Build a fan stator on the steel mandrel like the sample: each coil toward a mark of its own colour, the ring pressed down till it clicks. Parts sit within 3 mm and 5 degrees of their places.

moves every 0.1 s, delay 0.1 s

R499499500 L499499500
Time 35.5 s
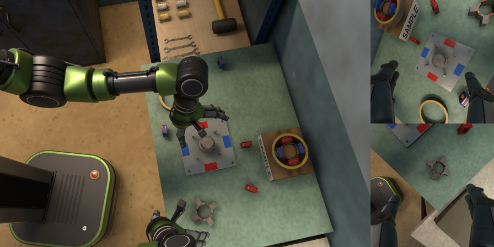C574 R497714240526596509587481455126t500425646i512574647m488574647e411657218 L514714307541590488420530448126t500575645i512426647m488426647e418661322

B503499503
B511496513
B522491525
B532487537
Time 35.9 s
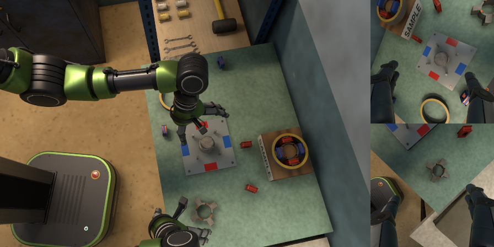C574 R501713243526596510589480458126t500425646i512574647m488574647e417657218 L516713311542590490422530445126t500575645i512426647m488426647e421661322

B541485545
B546484551
R500500499 B548483553
B546484552
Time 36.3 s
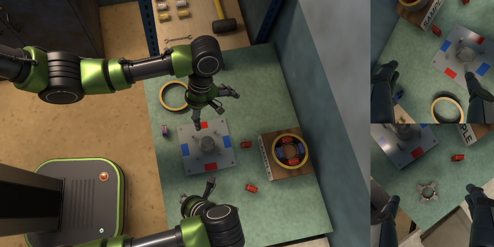C574 R522714257524596514594481471126t500425646i512574647m488574647e441657221 L527714327542591496430530435126t500575645i512426647m488426647e430661325

B542485547
B534488539
B524491529
B514495516
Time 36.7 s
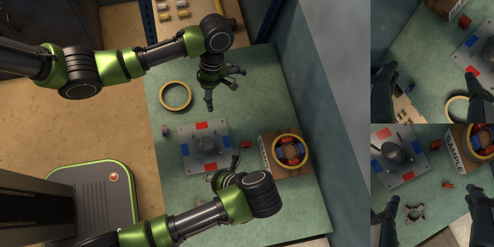C574 R536714272522596516597481482126t500425646i512574647m488574647e459658226 L533714341542591501438529427126t500575645i512426647m488426647e436661328

hold
hold
hold
L499499499
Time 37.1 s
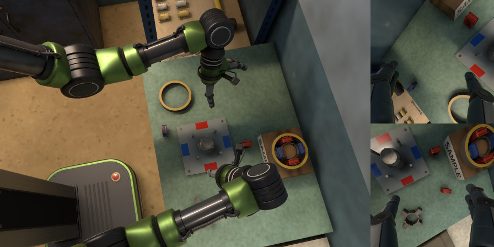C574 R536713273522596517597481483126t500425646i512574647m488574647e461658227 L532713343543590501439530427126t500575645i512426647m488426647e437661328

hold
hold
hold
hold
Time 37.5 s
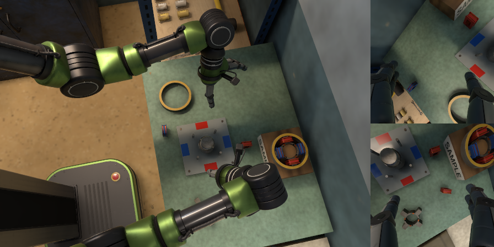C574 R537714273522596516597481483126t500425646i512574647m488574647e461657227 L533714342542591501439530427126t500575645i512426647m488426647e437661328

hold
R493499496501502499500 Lt500496500i500504500m500504500
R489499493502505499500 Lt500488500i500512500m500512500
R481500488504509498500 Lt500488500i500512500m500512500
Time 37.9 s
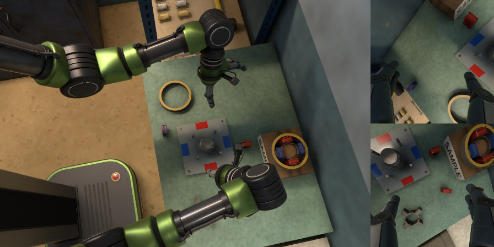C574 R535714272523596517596480481126t500425646i512574647m488574647e460659226 L533714342543590501439530427122t500570646i512431647m488431647e437661328

R475500484506512498500 L499499497t500489500i500511500m500511500
R469500481507514497500 L497500486499499499500t500489500i500511500m500511500
R466499479507516497500 L493502471497498498500t500489500i500511500m500511500
R462499477508517497500 L490505454496496497500t500495500i500504500m500504500
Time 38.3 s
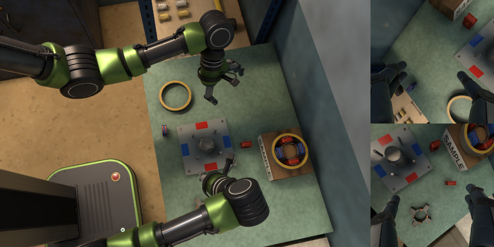C574 R527714267528594519592479466126t500425646i512574647m488574647e447667219 L533714339543590500439529426092t500555646i512446647m488446647e436662327

R460499476509519496500 L487507440494495496500i500501500m500501500
R457500475509520496500 L485509432493495495500t500497500i500503500m500503500
R456500474509521496500 L484510428493495495500t500488500i500510500m500510500
R455500473510521496500 L484510428493495495500t500499500i500501500m500501500
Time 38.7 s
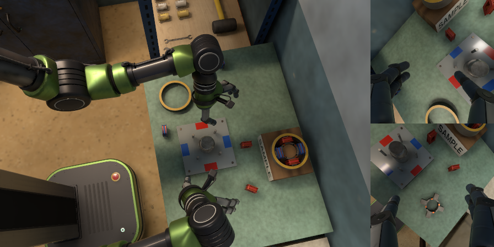C574 R514714259537591521581480445126t500425646i512574647m488574647e427674210 L529717319547588497445527421082t500550646i512451647m488451647e427668320

R454499473510521496500 L485510428493494495500t500491500i500507500m500507500
R454499473510522496500 L485510429492494494500t500505500i500497500m500497500
R454499474510522495500 L485510428492494494500
R454500473510522495500 L484511428492495494500
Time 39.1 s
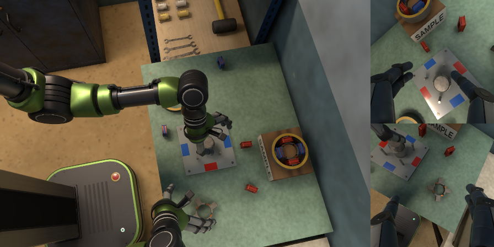C574 R500713251546586521565484425126t500425646i512574647m488574647e404676203 L524720296553585494452524415080t500549646i512452647m488452647e417672313

R453500473510522495500 L484511428492495495500t500502499
R453500473510522496500 L484513429492495495500
R454500474510522496500 L485513430492494495500
R457500475509521496500 L485514432493495495500
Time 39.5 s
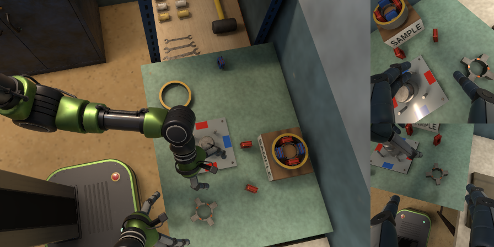C574 R486714242554582518544491411126t500425646i512574647m488574647e379671198 L520724273558581491459519411084t500551645i512450647m488450647e410674309

R460500477508519495500 L485514435493495495500
R465500480507517496500 L487515444494496496500
R470500484506514497500 L490514454495496496500
R478499488504511498500 L493512467496498497500
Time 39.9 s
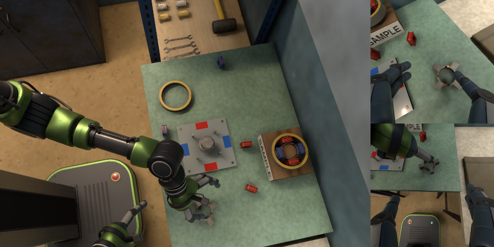C574 R474713235561578514525498403126t500425646i512574647m488574647e360662196 L516729254562578489465515408084t500551645i512450647m488450647e407674306

R484500491503507498500 L495510478497499498500
hold
R495500498501502499500 L498504495
L499501499
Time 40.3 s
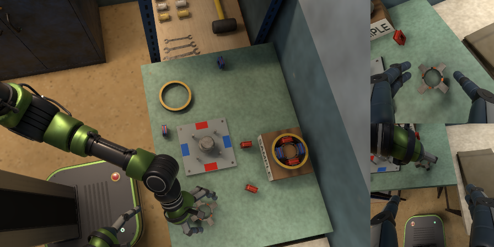C574 R470714232563577512519500402126t500425646i512574647m488574647e354658196 L515731248563577488466514407084t500551645i512450647m488450647e407674305

hold
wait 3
R499499501
L499498500
hold
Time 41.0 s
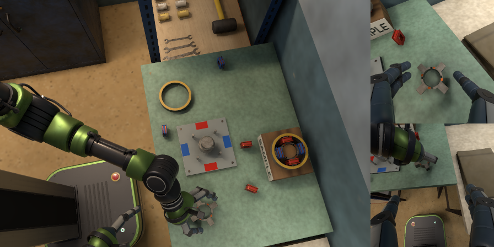C574 R470713233563577512518500402126t500425646i512574647m488574647e354658196 L515732248563577488466513407084t500551645i512450647m488450647e407674305

hold
hold
L499500501
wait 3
L499508501
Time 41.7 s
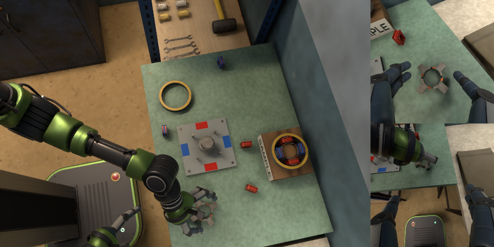C574 R470713233563577512518500402126t500425646i512574647m488574647e354658196 L515731248563577488466513407084t500551645i512450647m488450647e407674305

L499516502
L499521502
L499521502
L499517502
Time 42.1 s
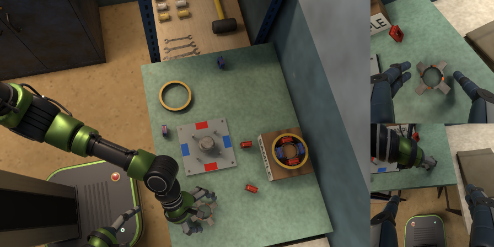C574 R470713233563577512518500402126t500425646i512574647m488574647e354658196 L515737248563577488466513407084t500551645i512450647m488450647e408674305

L499512502
L499507502
hold
hold
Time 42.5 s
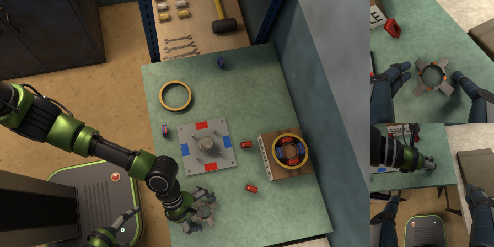C574 R470713233563577512518500402126t500425646i512574647m488574647e354658196 L515740249563577488466513407084t500551645i512450647m488450647e409674304

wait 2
Lt500499501m500509500
Lm500515500
Lt500496500
Lt500479500m500511501
